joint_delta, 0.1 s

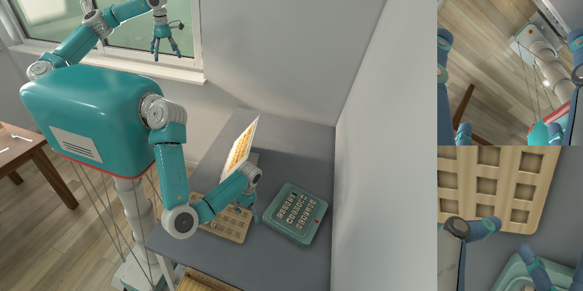R joints -40 23 35 121 41 -97 11, 76 -537 78, -1 1 -100, 81 -59 -2, 28, tips 0 -21 123, 96 0 109, 0 21 123, -92 0 112. L joints 113 23 -63 69 -71 107 -14, 418 -16 540, 0 0 -100, 0 -100 0, 126, tips 0 73 123, 73 0 123, 0 -73 123, -73 0 123. Torso joints 646. Base. Camera -476 -656 894, 70 30 -65, 39 -92 0

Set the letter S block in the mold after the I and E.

R423471464565493542431501t500500500i500500500m500500500r496500496 L500501500501500500501500 B500500500
